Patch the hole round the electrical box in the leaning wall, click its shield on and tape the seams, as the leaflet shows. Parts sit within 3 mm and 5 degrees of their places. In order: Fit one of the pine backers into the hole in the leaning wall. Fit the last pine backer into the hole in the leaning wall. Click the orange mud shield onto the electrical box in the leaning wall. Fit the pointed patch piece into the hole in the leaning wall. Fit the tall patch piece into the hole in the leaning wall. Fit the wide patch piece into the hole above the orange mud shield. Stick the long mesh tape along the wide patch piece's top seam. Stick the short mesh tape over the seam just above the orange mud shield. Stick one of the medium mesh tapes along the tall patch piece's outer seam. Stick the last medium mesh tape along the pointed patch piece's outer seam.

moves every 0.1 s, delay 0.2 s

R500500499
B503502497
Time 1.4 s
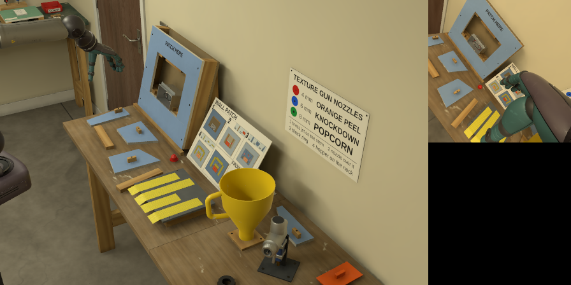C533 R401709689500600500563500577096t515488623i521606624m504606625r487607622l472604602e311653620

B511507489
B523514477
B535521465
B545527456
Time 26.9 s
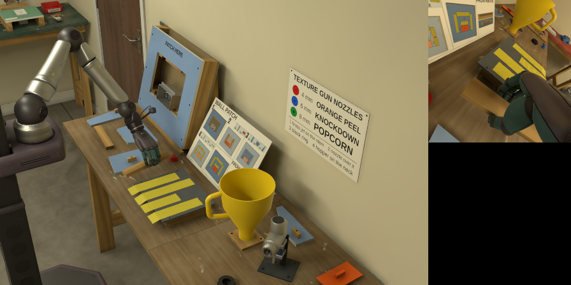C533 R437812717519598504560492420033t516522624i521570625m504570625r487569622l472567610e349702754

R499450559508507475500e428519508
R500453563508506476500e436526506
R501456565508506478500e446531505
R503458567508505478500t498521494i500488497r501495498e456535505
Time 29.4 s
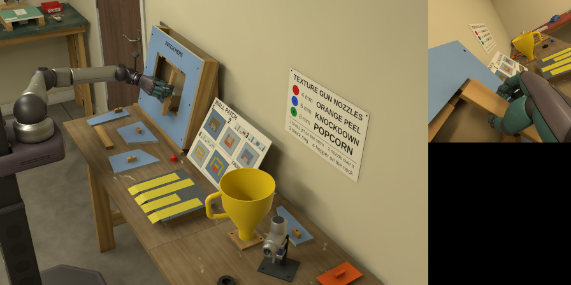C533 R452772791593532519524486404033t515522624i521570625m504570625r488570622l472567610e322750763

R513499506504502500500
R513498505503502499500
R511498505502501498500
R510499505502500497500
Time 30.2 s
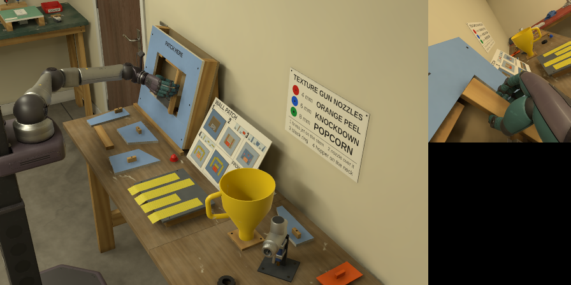C533 R459772794595528517521490403033t515522624i521570625m504570625r488570622l472567610e331752763

R501500505502494499500
R501500502503489501500e484506498
R502501499504482502500e475511497
R505501498505479503500e476515496
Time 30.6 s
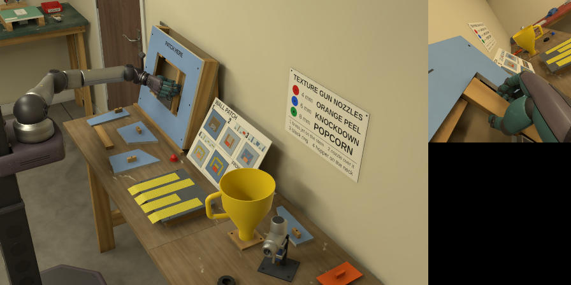C533 R460773796594525522525492404033t515522624i521570625m504570625r488570621l472567610e331754763

R506502498505479503500e480513496
R508502499504484502500t502520495m500493497e490509497
R509502501503490501500
R509502502
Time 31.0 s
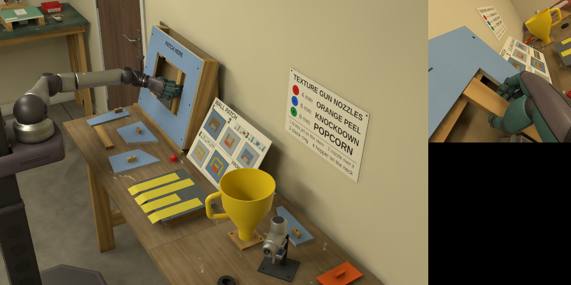C533 R462773796587527541544497410033t515523624i521570625m504571626r488570622l472567610e324758762

R508502502
R506501502
hold
hold
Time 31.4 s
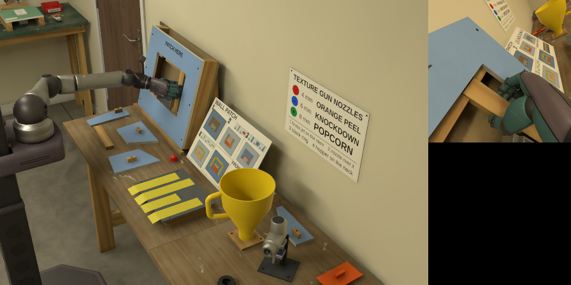C533 R464774797585526546549498413033t515523624i521570625m504570625r488570621l472567610e326758762

hold
R506501502t503526492i499485496m500492497r501494498
R508501502t506544480i499474491m500487495r501491497
R509502503t509556466i499466486m500482493r501489497
R511503504t509556466r500490497
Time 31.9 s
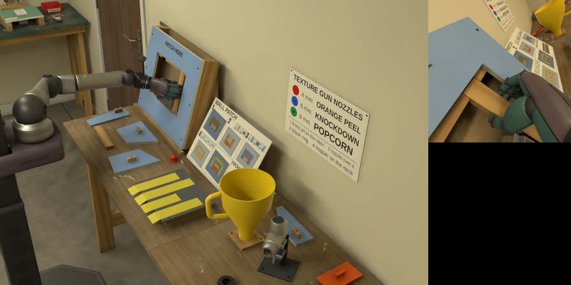C533 R464774797585527546548498412032t515523624i521570625m504570625r488570621l472567610e327758762

R513503505t509557464i499465485m501481493r500493498l500499500
R515505506
R516505507
R518505508
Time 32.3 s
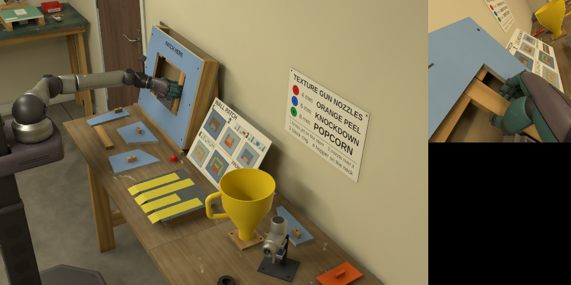C533 R464774798585527545548498412031t514525624i520570625m503570625r487571621l472567610e328758762

R519505508
R519506508
R519506508
hold
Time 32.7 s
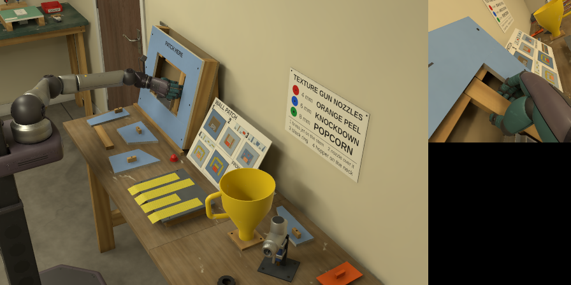C533 R465774798585527544546498411031t514525623i520571625m504571625r488571621l472568610e329758762

hold
R513504505
R507502501
R503501498
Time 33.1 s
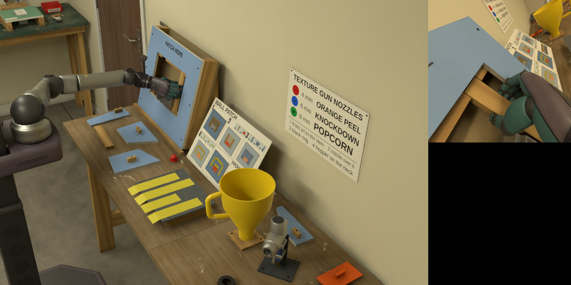C533 R465774798586528544546498411031t514525623i520571625m504571625r488571621l472568610e330758762

R499500496t506546478i499472491m501485495r500494499
R500499496t502517496i500490498m500495499r500498500l500499500
R500499496t500499500i500501500m500501500r500501500l500502500
Rt500497500i501503500m500503500r500503500l500504500
